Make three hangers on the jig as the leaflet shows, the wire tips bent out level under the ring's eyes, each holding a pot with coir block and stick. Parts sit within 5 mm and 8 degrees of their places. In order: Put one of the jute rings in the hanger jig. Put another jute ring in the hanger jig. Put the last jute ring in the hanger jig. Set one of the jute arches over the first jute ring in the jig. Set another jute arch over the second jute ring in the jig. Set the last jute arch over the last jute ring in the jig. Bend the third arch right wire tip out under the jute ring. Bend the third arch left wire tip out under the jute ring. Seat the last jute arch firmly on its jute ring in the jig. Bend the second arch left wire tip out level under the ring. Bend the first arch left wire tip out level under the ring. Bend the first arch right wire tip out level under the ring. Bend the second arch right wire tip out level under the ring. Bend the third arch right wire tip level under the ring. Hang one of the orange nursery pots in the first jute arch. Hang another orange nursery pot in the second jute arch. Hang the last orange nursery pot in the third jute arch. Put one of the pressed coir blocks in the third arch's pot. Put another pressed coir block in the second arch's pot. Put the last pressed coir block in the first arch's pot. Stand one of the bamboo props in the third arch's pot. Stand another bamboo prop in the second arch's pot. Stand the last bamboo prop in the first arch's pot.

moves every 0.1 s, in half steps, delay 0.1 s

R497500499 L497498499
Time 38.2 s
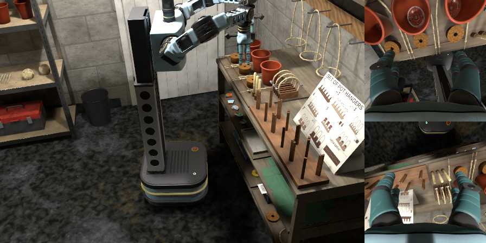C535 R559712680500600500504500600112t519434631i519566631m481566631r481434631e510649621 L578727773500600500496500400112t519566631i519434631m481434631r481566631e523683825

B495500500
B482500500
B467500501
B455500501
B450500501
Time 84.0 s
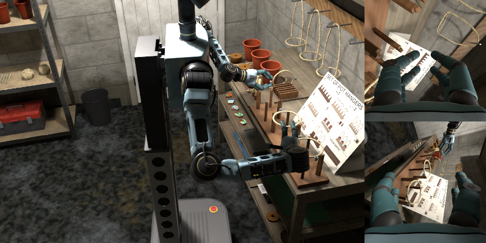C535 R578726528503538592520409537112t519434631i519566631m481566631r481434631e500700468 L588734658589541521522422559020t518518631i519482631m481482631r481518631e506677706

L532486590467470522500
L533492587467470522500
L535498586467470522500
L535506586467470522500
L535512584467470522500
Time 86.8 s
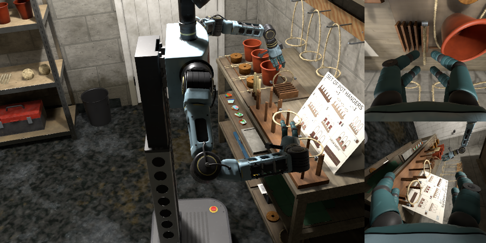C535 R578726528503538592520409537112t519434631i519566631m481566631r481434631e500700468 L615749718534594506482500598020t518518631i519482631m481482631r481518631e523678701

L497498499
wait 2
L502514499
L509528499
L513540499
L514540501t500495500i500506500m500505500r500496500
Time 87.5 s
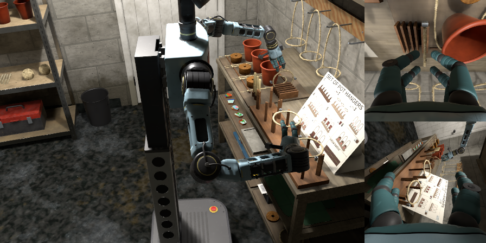C535 R578726528503538592520409537112t519434631i519566631m481566631r481434631e500700468 L615752718534594506482500598020t518518631i519482631m481482631r481518631e524679700

L513540502
L510536501t500495500i500506500m500505500r500496500
L507524500t500495500i500506500m500505500r500496500
Lt500495500i500506500m500505500r500496500
Lt500495500i500506500m500505500r500496501
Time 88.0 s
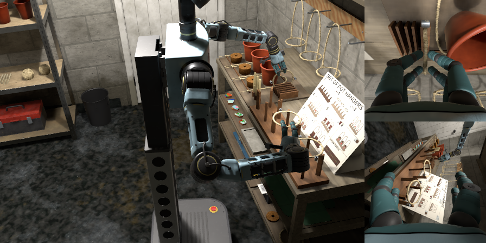C535 R578726528503538592520409537112t519434631i519566631m481566631r481434631e500700468 L618759719534594506482500598006t518511631i519489631m481488631r481513631e529683695

Lt500500499i500500499m500506500r500496501
Lt500496498i500505497m500504498r500497498
Lt500492496i500512494m500509495r500491495
Lt500488495i500517492m500514492r500486492
Li500518492m500515492r500485493
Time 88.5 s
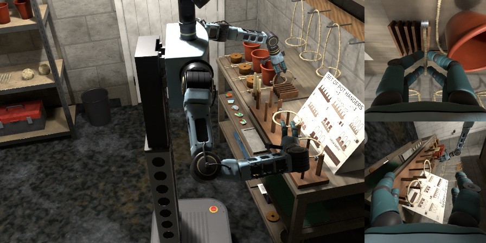C535 R578726528503538592520409537112t519434631i519566631m481566631r481434631e500700468 L618759719534594506482500598002t518509631i519491631m481492631r481510630e530684695

L497486499m500514493
L497464499
L497438499i500516493r500488495
L498418497
L493410492505504497500
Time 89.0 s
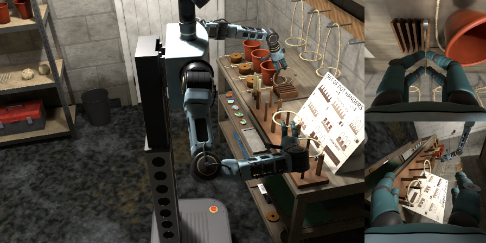C535 R578726528503538592520409537112t519434631i519566631m481566631r481434631e500700468 L618752719534594506482500598000t518509630i519492631m481493630r481509630e527681697

L488414484512510493500
L481430476520518486500
L475452469527522482500
L473470462530526480500
L472480461532528479500
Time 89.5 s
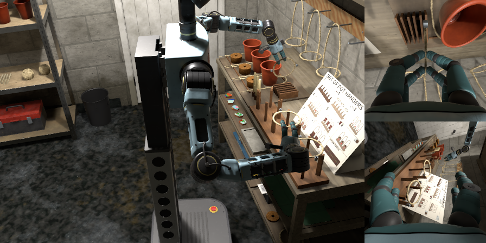C535 R578726528503538592520409537112t519434631i519566631m481566631r481434631e500700468 L615738715543589516492487599000t518509630i519492631m481493630r481509630e516673704

L473482458532528479500
L471484459530528480500
L471484459529528478500
L471484459529530478500
L471484459531530477500
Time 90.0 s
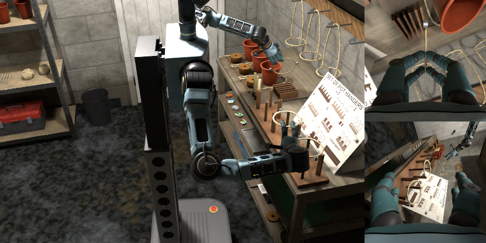C535 R578726528503538592520409537112t519434631i519566631m481566631r481434631e500700468 L611735708558578524506467594000t518509630i519493631m481493630r481509630e508667707

L472484461532528479500i500516492m500512495r500488494
L472484461532528479500
L472484461532528479500
L472486461531528477500
L469490460531528477500
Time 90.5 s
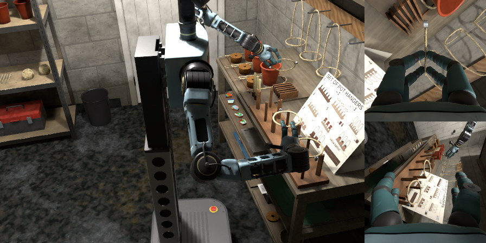C535 R578726528503538592520409537112t519434631i519566631m481566631r481434631e500700468 L605732699575560526518443580000t518509630i519493631m481493630r481509630e501661709

L468492458532528476500
L467496457533530478500
L466500455533530478500
L464504454533528478500
L462510451531528477500
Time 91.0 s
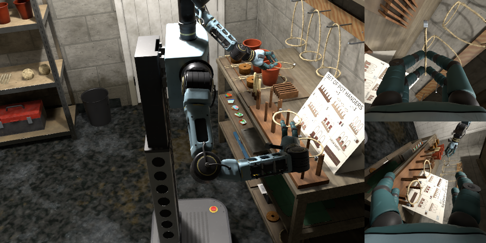C535 R578726528503538592520409537112t519434631i519566631m481566631r481434631e500700468 L599731690588542521522423560000t518509630i519493631m481493630r481509630e499659709

L459514450531528477500
L458518448531530477500
L455522447532528476500
L454526446532528476500
L451528445532528476500
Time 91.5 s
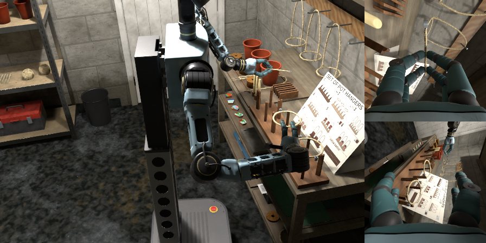C535 R578726528503538592520409537112t519434631i519566631m481566631r481434631e500700468 L591734681596525512519410540000t518509630i519493631m481493630r481509630e500663709

L450532443531530477500
L450534443531530477500
L450534443532528479500
L450534443532528479500
L454538450530524480500
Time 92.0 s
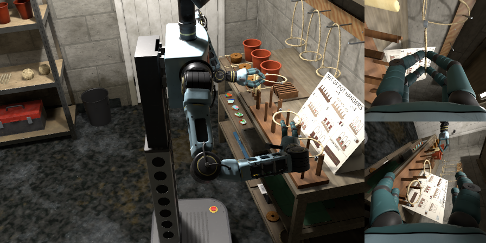C535 R578726528503538592520409537112t519434631i519566631m481566631r481434631e500700468 L582740669600509496509402515000t518509630i519493631m481493630r481509630e500672707

L460544456525522483500
L472550468518516487500
L482554481
L490544492505504497500
L496528498
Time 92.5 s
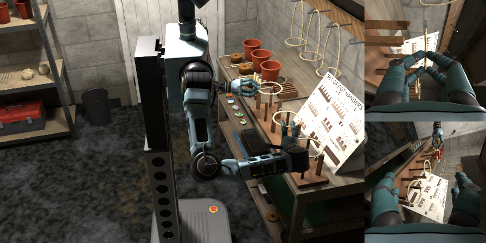C535 R578726528503538592520409537112t519434631i519566631m481566631r481434631e500700468 L576750662599500484500400500000t518509630i519493631m481493630r481509630e501683704

hold
L497502499500500500500
Le507498500
hold
hold
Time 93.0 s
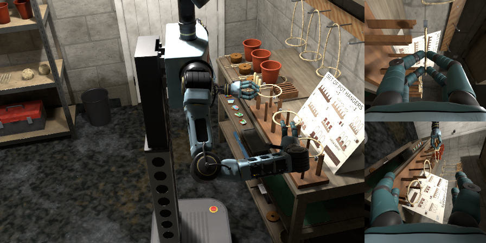C535 R578726528503538592520409537112t519434631i519566631m481566631r481434631e500700468 L575752662599500484500400500000t518509630i519493631m481493630r481509630e502686703

hold
hold
L503512501501498502500
L504524500
L504530500502496503500
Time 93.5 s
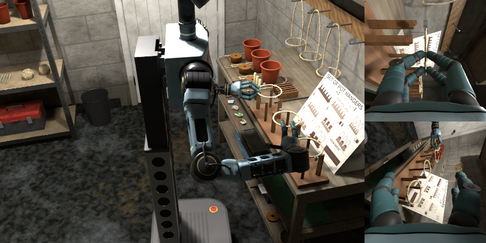C535 R578726528503538592520409537112t519434631i519566631m481566631r481434631e500700468 L576753662599501484501400500000t518509630i519493631m481493630r481509630e502686703

L502528499
L500526500
L499522498
L499516498
hold
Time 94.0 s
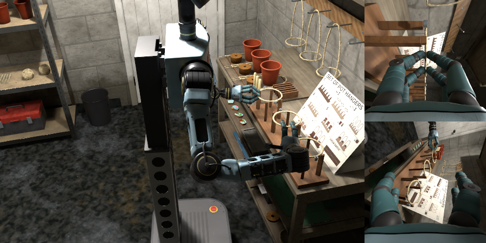C535 R578726528503538592520409537112t519434631i519566631m481566631r481434631e500700468 L576759662599502486502400499000t518509630i519493631m481493630r481509630e503691700

hold
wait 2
Lt500495498i500508496m500506497r500494497
Lt500499500i500499500m500499500r500501500
Lt500502500i500498500m500498500r500502500
Lt500504500i500496500m500496500r500504500
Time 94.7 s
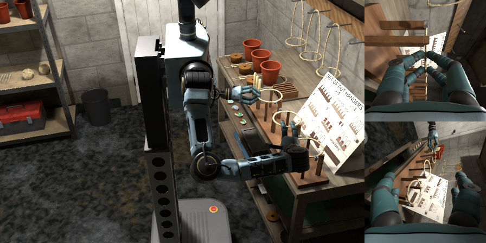C535 R578726528503538592520409537112t519434631i519566631m481566631r481434631e500700468 L576760662599502486502400499002t518510631i519491631m481492631r481510630e503691700

Lt500509500i500490500m500490500r500509500
Lt500509500i500490500m500490500r500509501
Lt500505500i500493500m500493500r500505501
hold
L494498501
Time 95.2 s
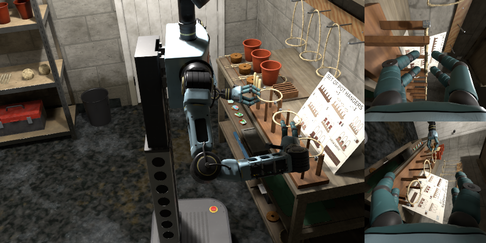C535 R578726528503538592520409537112t519434631i519566631m481566631r481434631e500700468 L576760662599502486502400499022t518519631i519481631m481481631r481519631e503691700

L485498502
L476496503
L470496504
L462492506
L451488508
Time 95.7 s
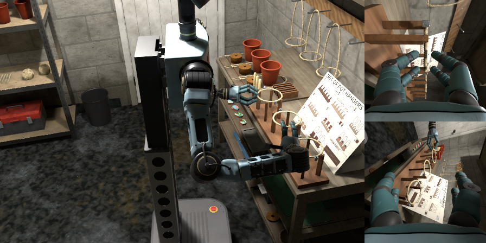C535 R578726528503538592520409537112t519434631i519566631m481566631r481434631e500700468 L573759662599502486502400499022t518519631i519481631m481481631r481519631e502690701

L447484508
L447484505
L459486505
L474492504
hold
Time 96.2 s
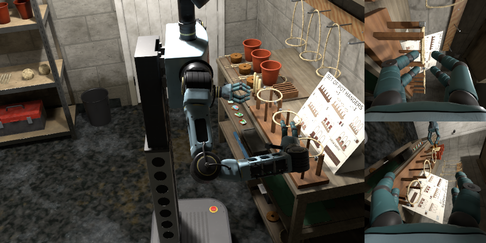C535 R578726528503538592520409537112t519434631i519566631m481566631r481434631e500700468 L563756664599503486502400499022t518519631i519481631m481481631r481519631e499686703

hold
hold
hold
B499503500
B497508500
B496515500
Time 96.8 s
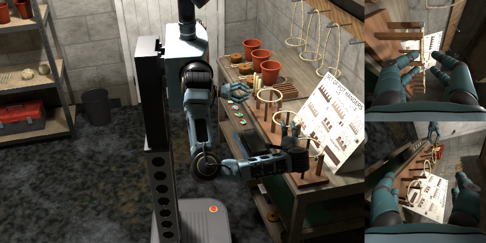C535 R578726529503538592520409537112t519434631i519566631m481566631r481434631e500700469 L562756664599502486502400499022t518519631i519481631m481481631r481519631e499686703

B494521500
B492526500
B490531500
B489537500
B487542500
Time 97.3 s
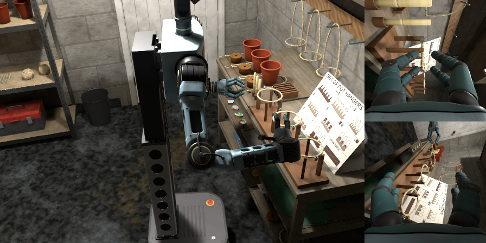C535 R573726545503538592520409537112t519434631i519566631m481566631r481434631e495700485 L557756680599502486502400499022t518519631i519481631m481481631r481519631e494686720

B486546500
B484550500
B483555500
L498500501 B482558499
B482561499
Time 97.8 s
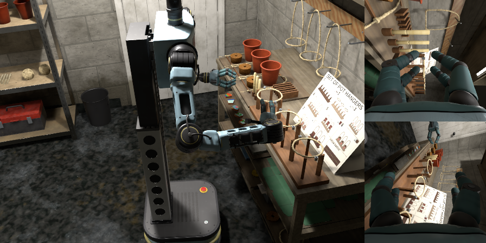C535 R564726570503538592520409537112t519434631i519566631m481566631r481434631e488700507 L549756705599502486502400499022t518519631i519481631m481481631r481519631e487686742

B481564500
B480566500
B479567500
B479568500
B479569500
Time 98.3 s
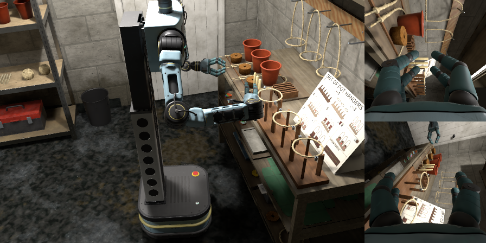C535 R552726610503538592520409537112t519434631i519566631m481566631r481434631e474700550 L537756745599502486502400499022t518519631i519481631m481481631r481519631e473686785

B479569500
B479569500
B479568500
B479566499
B480564499
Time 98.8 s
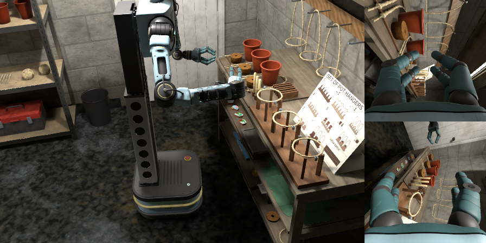C535 R540726648503539592520409537112t519434631i519566631m481566631r481434631e462700588 L525756783599502485502400499022t518519631i519481631m481481631r481519631e462686822

B481561500
B482558500
B483555500
B484552500
B485548500
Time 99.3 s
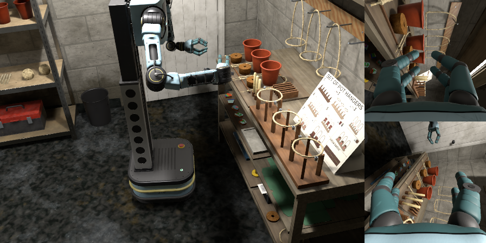C535 R531726677503538592520409537112t519434631i519566631m481566631r481434631e454700614 L516756812599502485502400499022t518519631i519481631m481481631r481519631e453686849

B487543500
B489538500
B490533500
B491527500
B493521500
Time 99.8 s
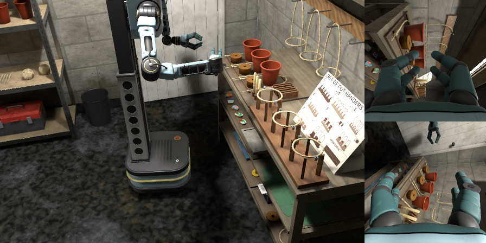C535 R523726700503539592520409537112t519434631i519566631m481566631r481434631e446700640 L509756835599502485502400499022t518519631i519481631m481481631r481519631e445686874

B495516500
B497510500
B499504500
hold
hold
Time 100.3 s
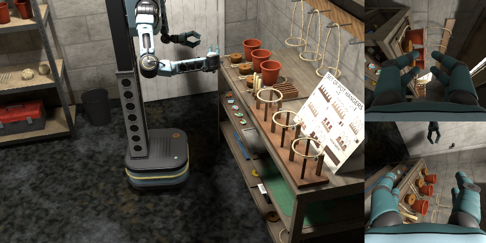C535 R522726704503539592520409537112t519434631i519566631m481566631r481434631e444700644 L507756840599502485502400499022t518519631i519481631m481481631r481519631e444686879

hold
hold
hold
R498502501 L498502501
R497514499e500514500 L497514499e500514500
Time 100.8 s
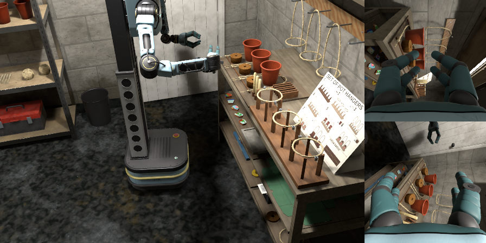C535 R522726704503538592520409537112t519434631i519566631m481566631r481434631e444700644 L507756839599502485502400499022t518519631i519481631m481481631r481519631e444686879

R497532499e500532500 L499530498e500532500
R497550499e500548500 L497550499e500550500
R498562501e501558502 L498564501e501562497
R498566501e499560503 L498566501e500566496
R498560501e501558502 L498560501e501560497
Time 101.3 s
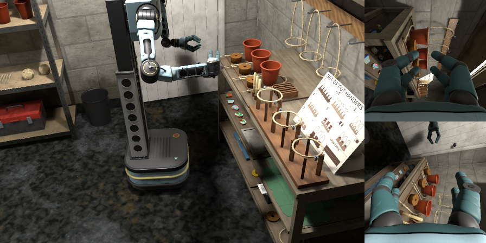C535 R522735704503538592520409537112t519434631i519566631m481566631r481434631e444707644 L507765839599502485502400499022t518519631i519481631m481481631r481519631e444693879

R497554499e500556500 L499554498e500556500
R497552499e500556500 L497552499e501554502
R497546499e501554497 L497546499e500548504
R497532499e501540497 L497532499e499534505
hold
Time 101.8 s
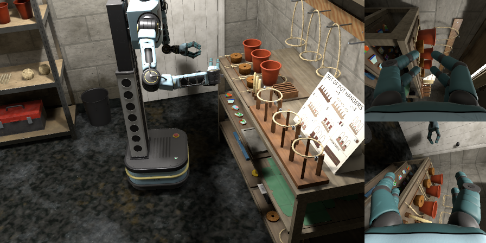C535 R522746704503538592520409537112t519434631i519566631m481566631r481434631e444719645 L507776839599502485502400499022t518519631i519481631m481481631r481519631e444705878

L498504501
hold
hold
L516484500498498501500t500498500i500502500m500501500r500499500
L536464498496496505500t500497499i500506498m500505499r500494498
L560440495494494506500t500497500i500504500m500504500r500497500
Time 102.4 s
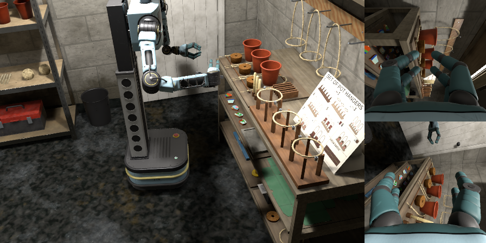C535 R522747704503538592520409537112t519434631i519566631m481566631r481434631e444721644 L508777839599502486502400499021t518519631i519481631m481481631r481519631e444707879

L578424494491492508500t500497499i500505498m500504499r500495498
L591412493489490509500t500499501i500501501m500501501r500500501
L597404492490488511500t500497499i500505499m500504499r500495499
L600400492488488512500t500501501i500498501m500499501r500502501
L600398492488488512500t500500501i500499501m500499501r500501501
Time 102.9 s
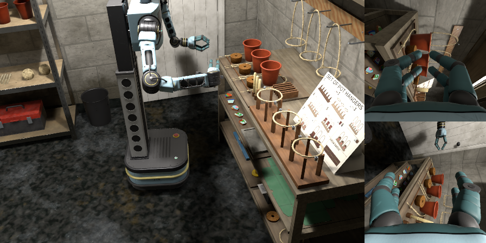C535 R522747704503538592520409537112t519434631i519566631m481566631r481434631e444721644 L526760838599509493509401506011t518514630i519487630m481487630r481513630e446695883

L603398493485486514500t500501501i500498501
L602400491481482518500
L591410493475476521500
L577426492473474525500
L559446493471472526500
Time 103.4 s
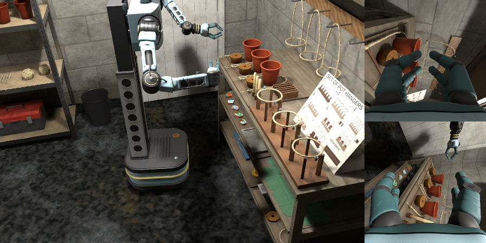C535 R522747704503538592520409537112t519434631i519566631m481566631r481434631e444721644 L547741837598520504519404520014t518515631i519485631m481485631r481515631e449690884

L541466495471472529500
L524484497471472529500
L511498498471472529500
L504506500471470529500
L500508500471470529500
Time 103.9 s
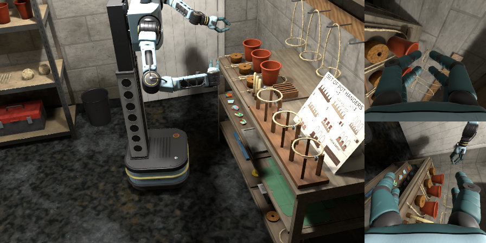C535 R522747704503538592520409537112t519434631i519566631m481566631r481434631e444721644 L554736837590541517531416544014t518515631i519485631m481485631r481515631e455694882

L498512501472470531500
L499512503472470531500
L498512501471470529500
L499510503472470528500
L498510501472470528500
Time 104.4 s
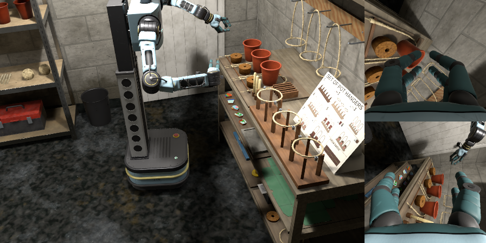C535 R522747704503538592520409537112t519434631i519566631m481566631r481434631e444721644 L554739838574563524535434567014t518515631i519485631m481485631r481515631e461697879

L499510503472470528500e535510484
L499512503471470529500e533506485
L499512503471470529500
L499512503471470529500
L499512503471472529500
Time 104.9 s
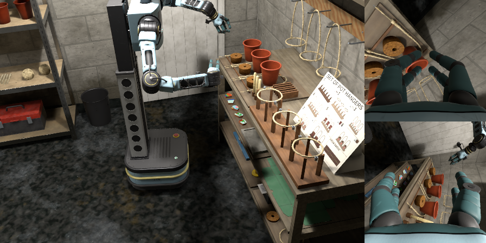C535 R522747704503538592520409537112t519434631i519566631m481566631r481434631e444721644 L554742838556579523530454583014t518515631i519485631m481485631r481515631e466699877

L500510504472472528500
L500510504472470528500
L500512504472470528500
L500512504471470529500
L500512504471470529500
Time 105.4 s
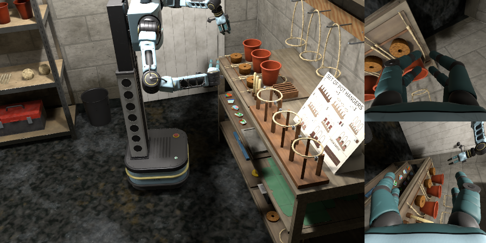C535 R522747704503538592520409537112t519434631i519566631m481566631r481434631e444721644 L554745839532594514517480596014t518515631i519485631m481485631r481515631e473701873

L499512505471470529500
L499512505472470528500
L498514504472470528500
L500514504472470528500
L499518503472472528500
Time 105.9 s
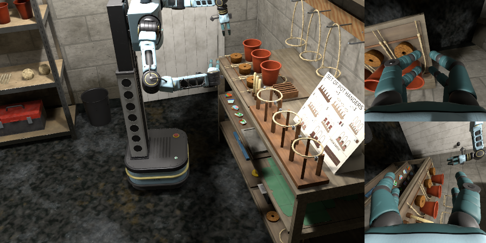C535 R522747704503538592520409537112t519434631i519566631m481566631r481434631e444721644 L554748840513599501499499600014t518515631i519485631m481485631r481515631e477702870

L498536501476476523500
L498556497482482517500
L496564493
L496560493496494505500
L497540495498498501500
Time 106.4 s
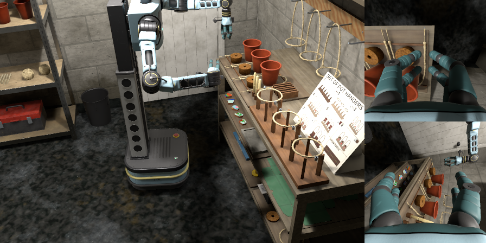C535 R522747704503538592520409537112t519434631i519566631m481566631r481434631e444721644 L554756839498599486483513598014t518515631i519485631m481485631r481515631e480706866

hold
hold
L497502499
hold
hold
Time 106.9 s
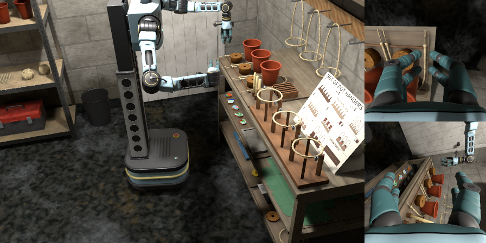C535 R522747704503538592520409537112t519434631i519566631m481566631r481434631e444721644 L553761838497599485482514597014t518515631i519485631m481485631r481515631e480708865

L498518497
L499540494497500499500
L498566489
L498580489496500498500
L497582490496502498500
